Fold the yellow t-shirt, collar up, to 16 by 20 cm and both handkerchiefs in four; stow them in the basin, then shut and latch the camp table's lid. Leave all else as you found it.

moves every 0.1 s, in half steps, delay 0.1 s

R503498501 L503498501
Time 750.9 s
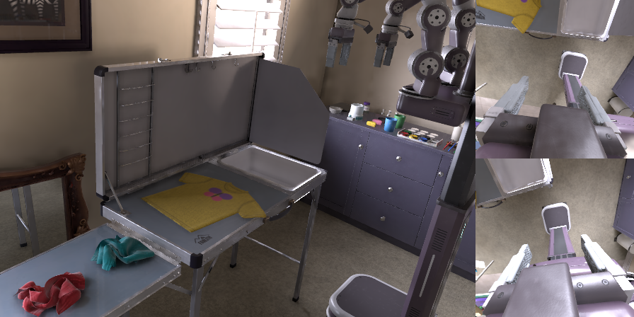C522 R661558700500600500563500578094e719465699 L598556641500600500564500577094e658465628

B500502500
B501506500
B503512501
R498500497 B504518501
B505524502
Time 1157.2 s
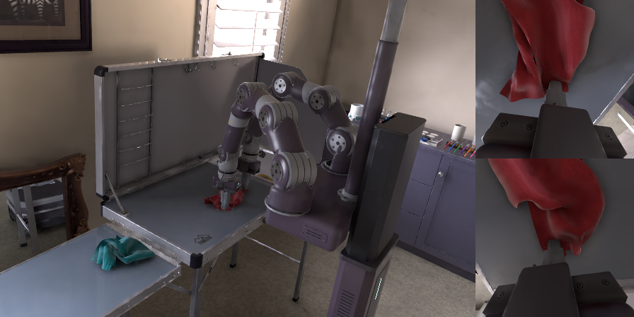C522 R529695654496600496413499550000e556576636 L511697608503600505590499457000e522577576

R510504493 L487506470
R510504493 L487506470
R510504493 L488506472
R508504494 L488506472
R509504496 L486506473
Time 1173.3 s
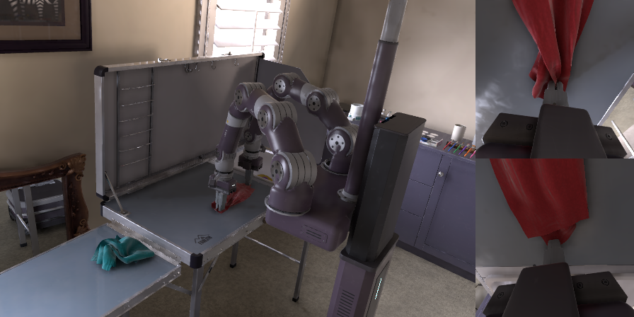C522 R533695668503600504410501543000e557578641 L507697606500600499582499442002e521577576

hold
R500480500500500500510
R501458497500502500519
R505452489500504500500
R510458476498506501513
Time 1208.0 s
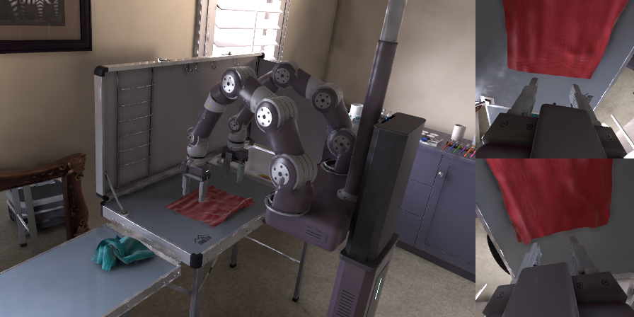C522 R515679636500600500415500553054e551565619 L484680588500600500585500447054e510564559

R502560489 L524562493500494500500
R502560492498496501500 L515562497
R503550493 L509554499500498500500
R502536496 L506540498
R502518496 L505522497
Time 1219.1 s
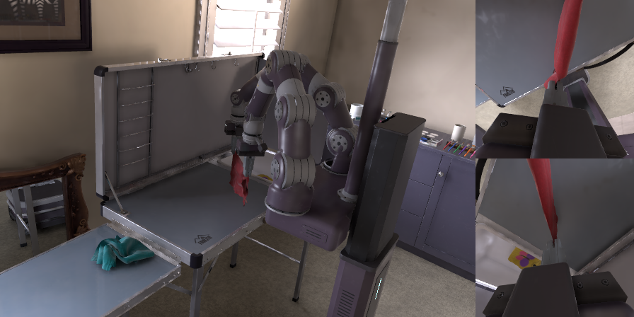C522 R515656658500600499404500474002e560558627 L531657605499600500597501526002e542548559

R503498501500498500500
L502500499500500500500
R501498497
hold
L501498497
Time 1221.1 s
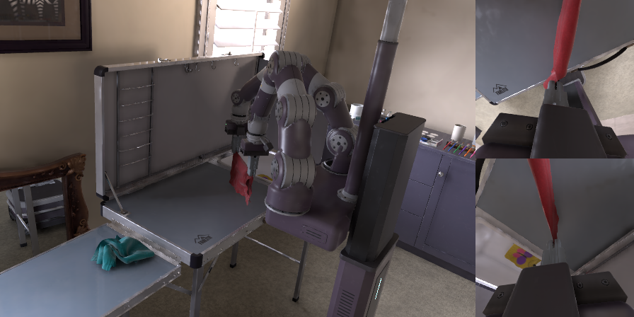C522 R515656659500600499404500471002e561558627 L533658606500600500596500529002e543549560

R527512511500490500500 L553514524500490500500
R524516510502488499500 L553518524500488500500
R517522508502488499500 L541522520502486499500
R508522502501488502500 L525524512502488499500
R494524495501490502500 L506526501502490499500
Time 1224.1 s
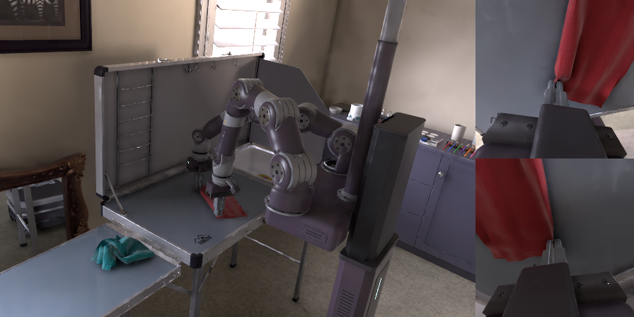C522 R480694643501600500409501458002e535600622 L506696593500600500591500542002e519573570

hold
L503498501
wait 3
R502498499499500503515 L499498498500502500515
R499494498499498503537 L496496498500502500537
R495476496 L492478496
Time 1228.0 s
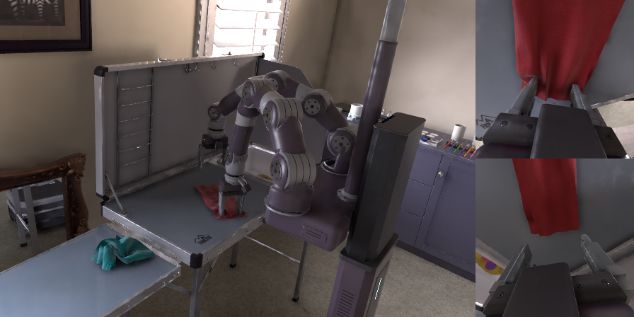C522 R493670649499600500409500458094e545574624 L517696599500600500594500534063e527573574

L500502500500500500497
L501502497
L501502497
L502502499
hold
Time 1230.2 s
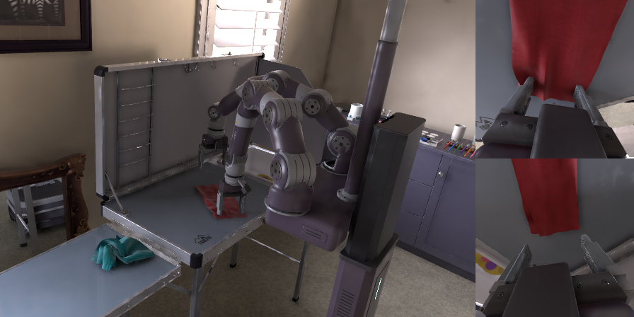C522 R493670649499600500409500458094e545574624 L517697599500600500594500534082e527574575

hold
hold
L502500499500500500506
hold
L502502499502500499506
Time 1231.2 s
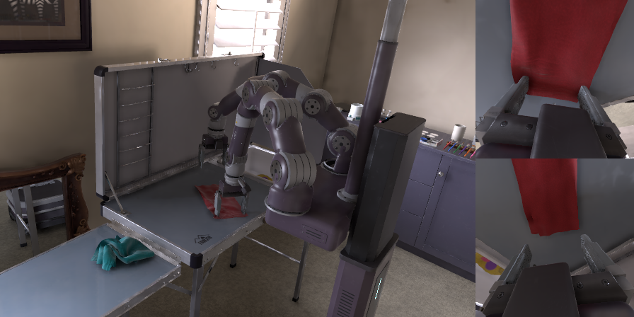C522 R493670650499600500409500458094e545574624 L517697599500600500594500534094e527574575

L501484497
L501464497
L499446498501504502500
L496434498501506502500
L489428498500508500500
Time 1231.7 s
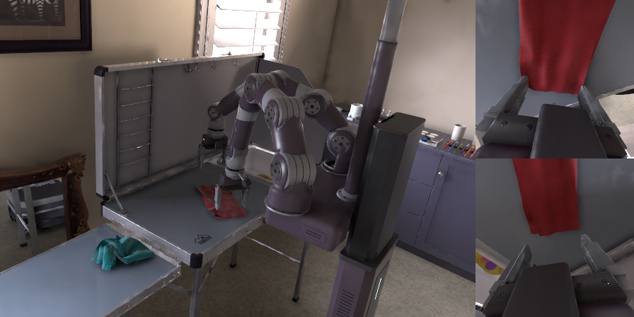C522 R493670649499600500409500458094e545574624 L517686599500600501595500532094e528566570

L483428500499510498500
L483442500499508498500
L486458500500506500500
L492476498
hold
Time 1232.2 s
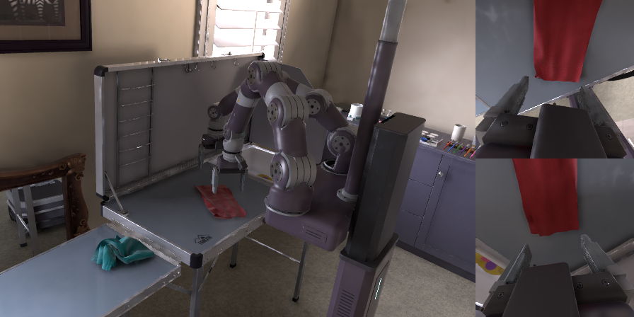C522 R493670649500600500409500458094e545574624 L512673599500600501597500526094e529557563

hold
hold
B500496500
B500485500
B500469501
B500456501
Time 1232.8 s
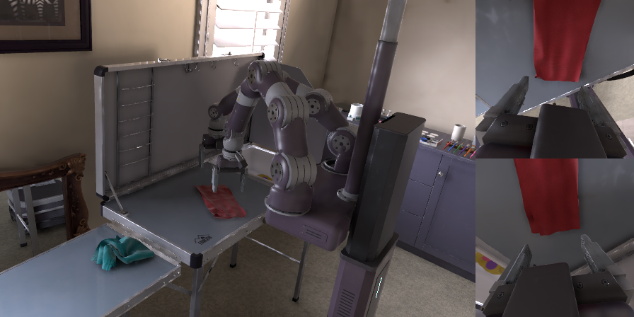C522 R495670652500600501409500458094e549574629 L514673601501600501597499526094e533557569

B501448501
L503498505 B501446501
B500450501
B500460501
B500474501
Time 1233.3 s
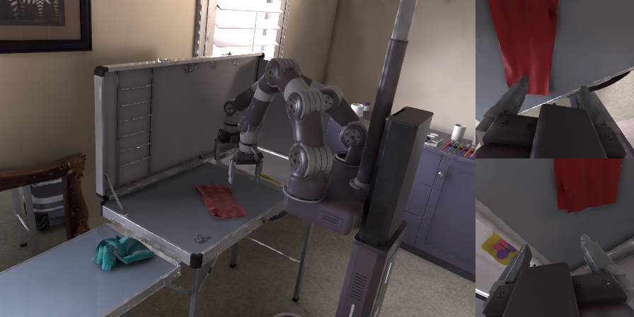C522 R511670675499600500410499457094e564574651 L530673625500600500596500526094e547557590

hold
hold
B500500500
R508498502500508500500
R520498511500518500500
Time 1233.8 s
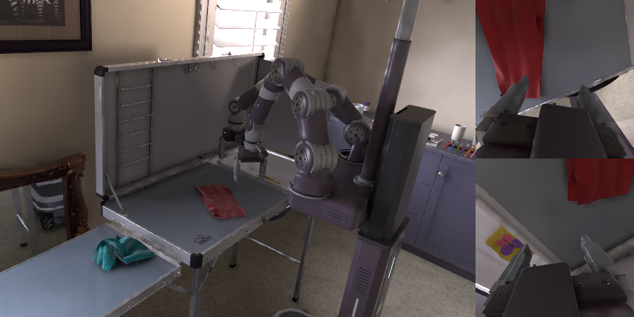C522 R513670678500600501409500458094e565574653 L532673627500600501596499526094e549557592

R522498511500526500500
R526498509500530500500
R526498509500534500500
R527498508500534500500
R527498511500534500500
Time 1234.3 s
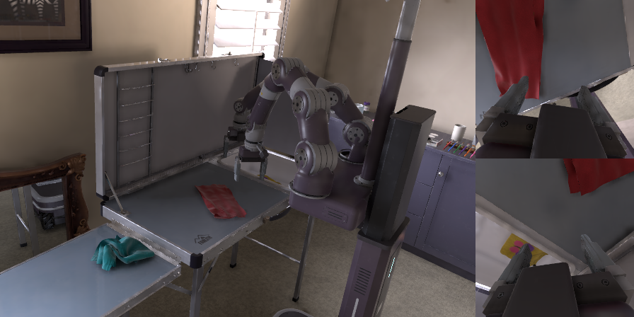C522 R519670681499600500401499484094e569571655 L532673628500600501596500526094e549557592

R527498511500534500500
R527498511500534500500
R528500510502534499500
R527500508501534497500
R526498509500532500500
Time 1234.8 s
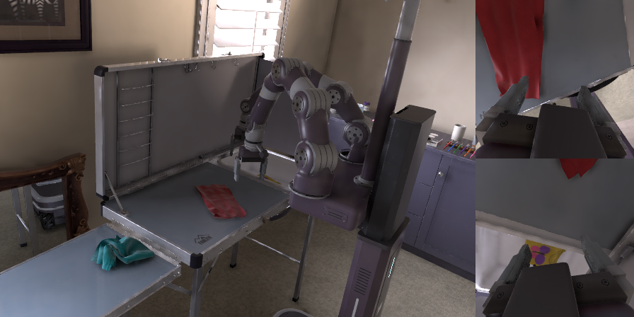C522 R527670684500600501401499517094e572568657 L532673628500600500596500526094e549557592

R528498510500532500500
R528498510500534500500
R528500510500534500500
R527500511500534500500
R526498509501534497500
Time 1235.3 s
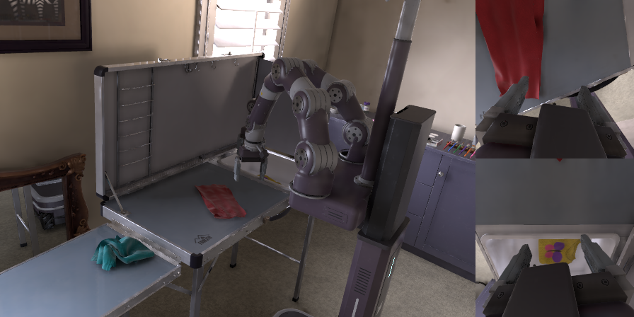C522 R534671688499600500412499547094e576566659 L532673628500600500596500526094e549557592

R528498510501534497500
R528500510500534500500
R528500510500534500500
R528500510500534500500
R528500510500534500500
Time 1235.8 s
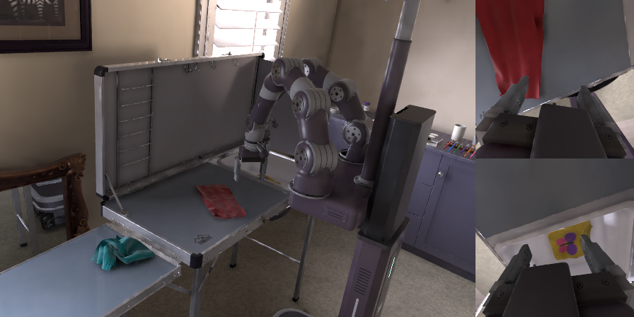C522 R541671691500600500432500573094e580564661 L532673628500600500596500526094e549557592

R526500509500534500500
R526500509502534499500
R527500508502534499500
R528502510500534500500
R528504510500534500500
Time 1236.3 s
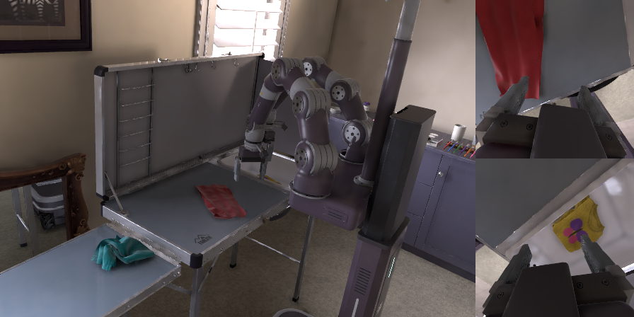C522 R548672694500600501459499591094e583563663 L532673628500600500596500526094e549557592

R528504510500532500500
R528504510500534500500
R528506510500534500500
R527508508500534500500
R527508508502534499500
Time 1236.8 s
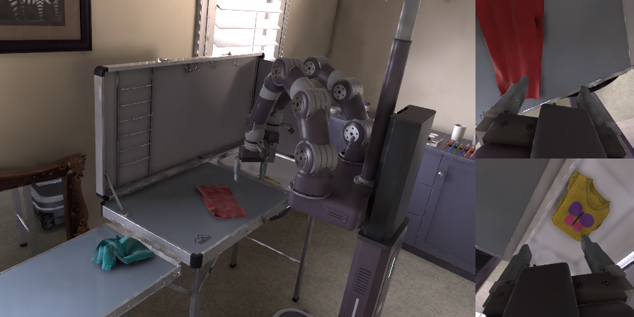C522 R556674697500600500490500599094e587563666 L533673628500600500596500526094e549557592

R528508510502534499500
R527508508500534500500
R530510508500534500500
R528510510500534500500
R528510510500534500500
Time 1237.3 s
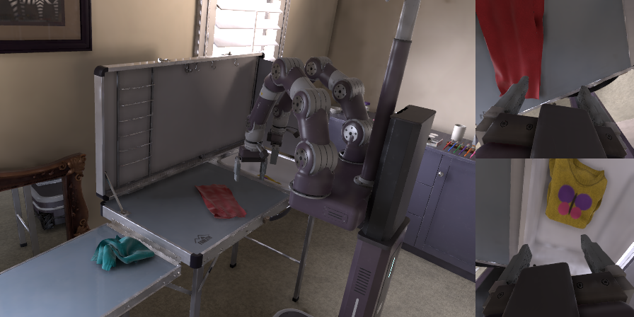C522 R563677700500600500523500597094e590564669 L533673628500600500596500526094e549557592

R527510508500534500500
R527510508502534499500
R527510508502532499500
R523508506500526500500
R518506505500520500500
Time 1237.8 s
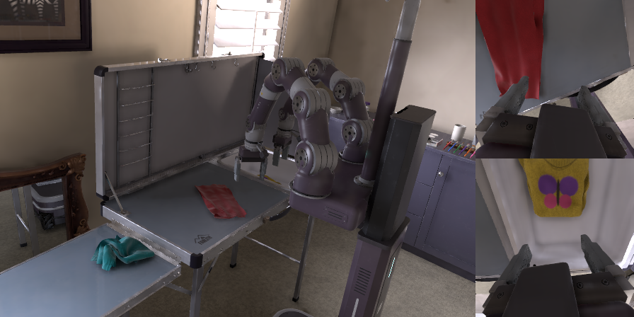C522 R571680703500600500552500586094e593565672 L533673628500600500596500526094e549557592

hold
R503500498500504500500
R501498497
hold
hold
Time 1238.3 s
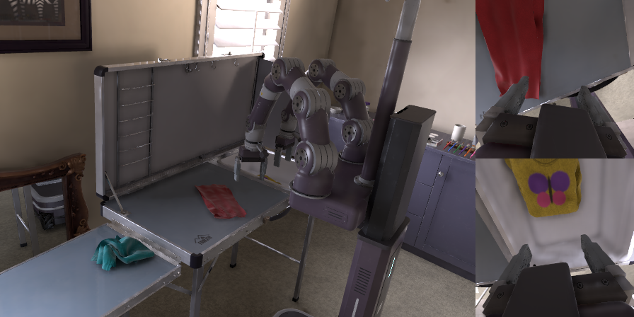C522 R572681704500600500558500582094e594566673 L533673628500600500596500526094e549557592

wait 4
R502518496
R503542498
R506564498502502499500
R507578500
R507586500501502502500
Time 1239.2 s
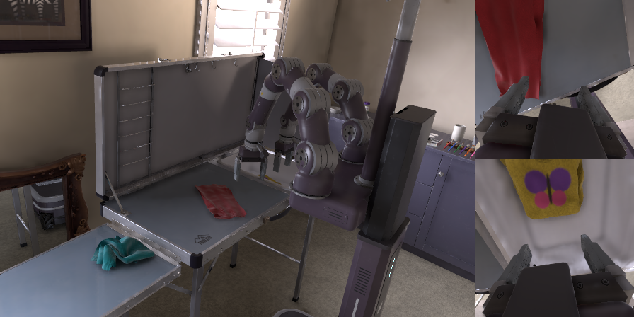C522 R573692704501600500559500581094e591576677 L533673628500600501596500526094e549557592

R506588498501504502500
R505588497
R502582496
R502568496
R502550496
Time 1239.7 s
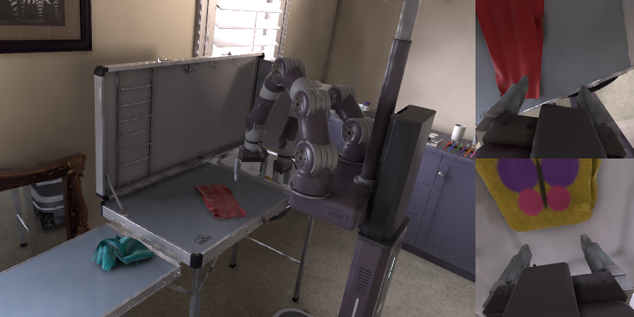C522 R574716704501600500560500580094e588596683 L533673628500600501596500526094e549557592

R501526497
R502506499
hold
R501498497
R499498498
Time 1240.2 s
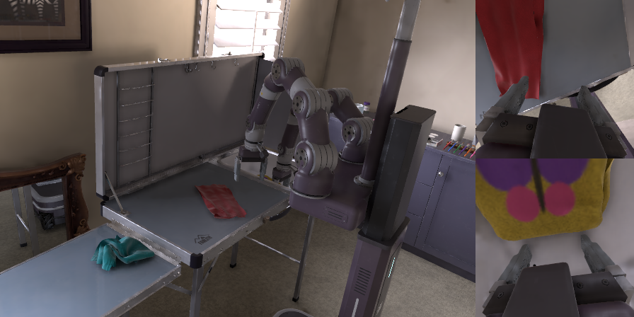C522 R574721704500600500560500580094e588599684 L533673628500600500596500526094e549557592

R496498501
R492498503
R491498504
R492496506
R492496506
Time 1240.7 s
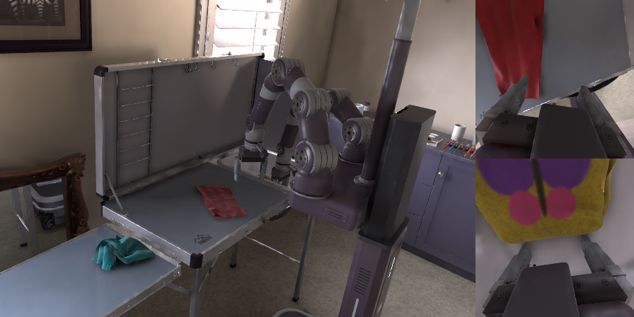C522 R573721705500600500560500580094e587600684 L533673628500600500596500526094e549557592

R491498504
R491498504
R491498504
R492498506
R492498506
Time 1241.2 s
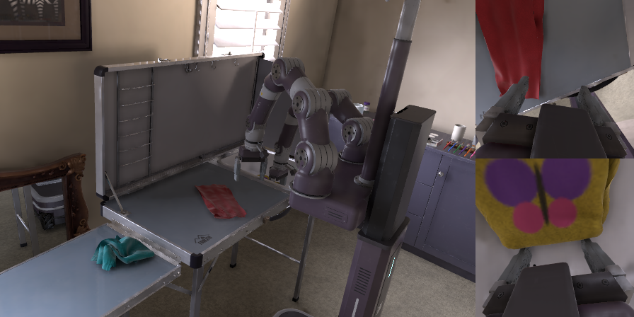C522 R570721707500600500560500580094e586601684 L533673628500600500596500526094e549557592

R491498504
R491498504
R492498506
R492498506
R491498504
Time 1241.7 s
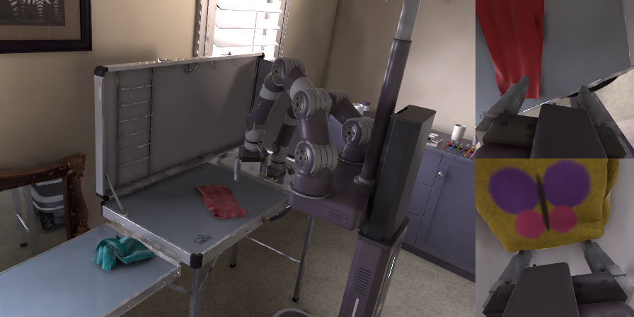C522 R568721709500600500560500580094e585602684 L533673628500600500596500526094e549557592

R489498505
R489498505
R491498504500502500500
R492498503
hold
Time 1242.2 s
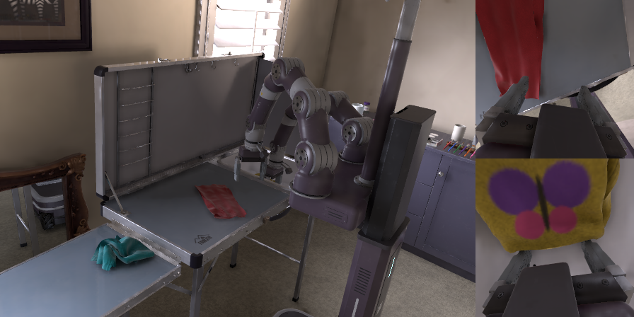C522 R565721710500600500561500579094e584603684 L533673628500600500596500526094e549557592

hold
hold
hold
R515490490
R527480484499498503500
R526458489
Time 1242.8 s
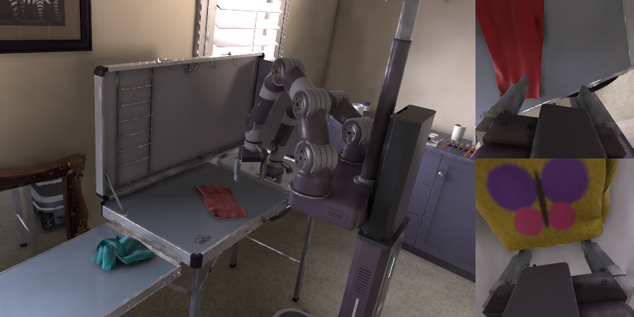C522 R567720709499600500560500580094e586600684 L532673628500600500596500526094e549557592

R518434502500500500500
R515418507
R512412514
R511416524502498499500
R509428535503496501500
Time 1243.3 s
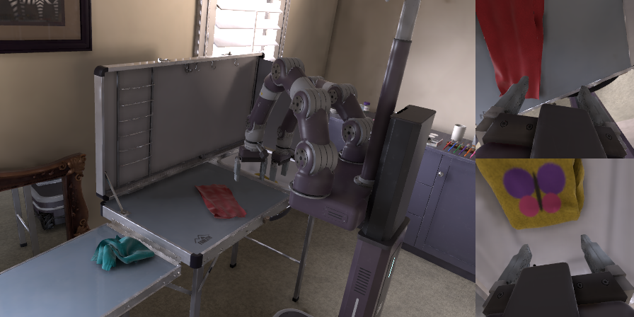C522 R572699712499600501560500580094e591582682 L533673628500600500596500526094e549557592

R505436550504496502500
R502442559504498502500
R500452556503498501500
R501466543503498501500
R500482524
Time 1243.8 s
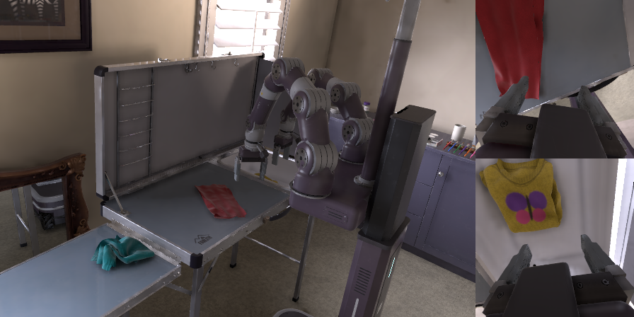C522 R572686726497600504558499582094e596577683 L533673628500600500596500526094e549557592

R500494507
hold
hold
R494508509504500499484
R488522521508500502460
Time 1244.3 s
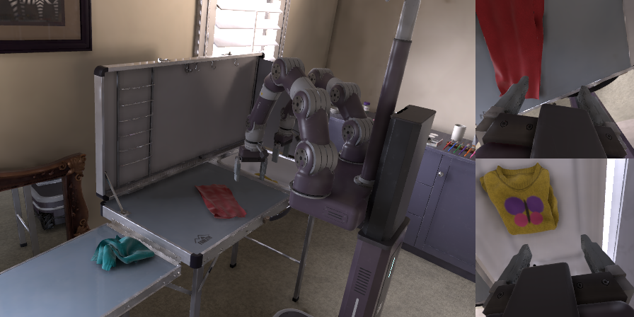C522 R572686728497600505557497582085e596578684 L533673628500600501596500526094e549557592

R481534532509500503462
R478540542511500502461
R476544543512500504500
R476544543512500504482
R479538536512500504500
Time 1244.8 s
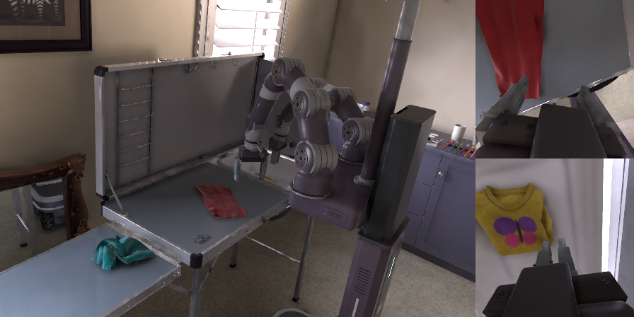C522 R566697740495599514558491581000e593592688 L533673628500600501596500526094e549557592

R485526525511500502500
R492512513
hold
hold
hold
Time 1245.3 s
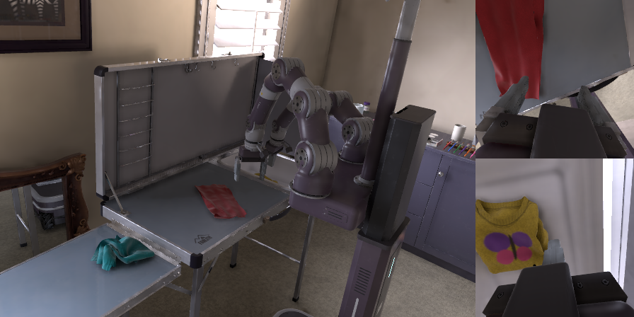C522 R564701743494598519558488581000e592597689 L533673628500600500596500526094e549557592

R500500500
R497504502
R497506502
R497506502
R497506502
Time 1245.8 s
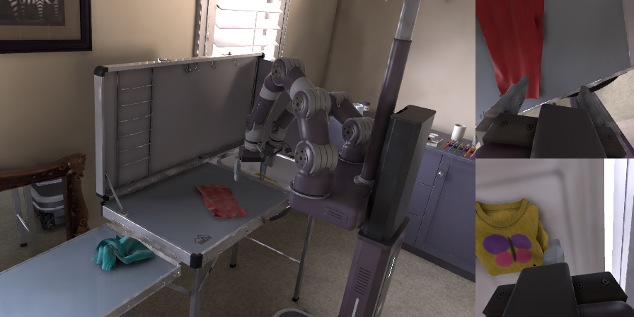C522 R563703744494598519558488581000e591599690 L533673628500600500596500526094e549557592

R497506502
R497508502
R497508502
R497506502
R498506501
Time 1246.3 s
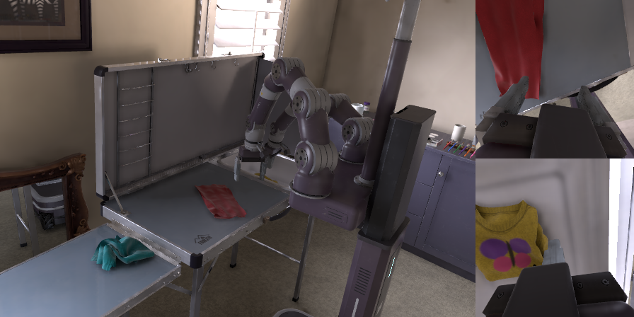C522 R562706746494598519558488581000e591603690 L533673628500600500596500526094e549557592

R498508501
R498508501
R498508501
R497506502
R498508501
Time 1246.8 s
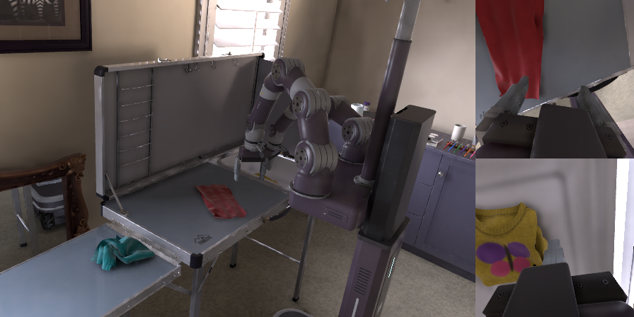C522 R561708747494598519558488581000e590606690 L533673628500600500596500526094e549557592

R498508501
R498506501
R499508498
R499508498
R498508501
